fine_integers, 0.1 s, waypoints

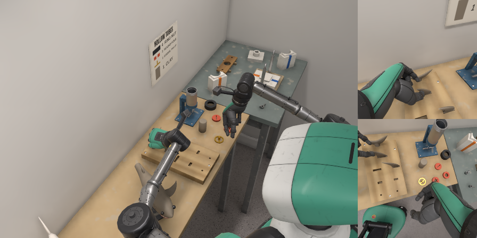R 509 -220 135, -50 33 -80, 78 -23 -58, 16, tips 15 25 124, 15 68 125, 6 44 74, -10 41 66, -21 39 60. L 659 -14 91, 29 -40 -87, -85 -52 -4, 16, tips 15 -25 124, 16 -69 126, 6 -43 74, -10 -40 66, -22 -39 59. Base. Camera -103 437 1056, 59 -41 -69, -57 -82 -1
50907,-22035,13465,-20628,-14562,3084,1571,1460,2530,12441,1528,6847,12534,615,4356,7404,-998,4056,6595,-2108,3934,5964,65938,-1442,9111,24802,-14063,6788,1588,1482,-2520,12446,1558,-6878,12595,609,-4339,7437,-1015,-3995,6602,-2177,-3909,5927,0,0,0

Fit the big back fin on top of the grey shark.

50879,-22005,13453,-20629,-14551,3089,1546,1473,2512,12443,1498,6779,12529,657,4352,7361,-1002,4055,6519,-2074,3939,5977,65723,-1763,7602,24612,-14135,7133,678,1482,-3020,12446,1558,-6178,12595,655,-4345,7441,-1018,-4030,6539,-2152,-3901,5927,-7,31,-3
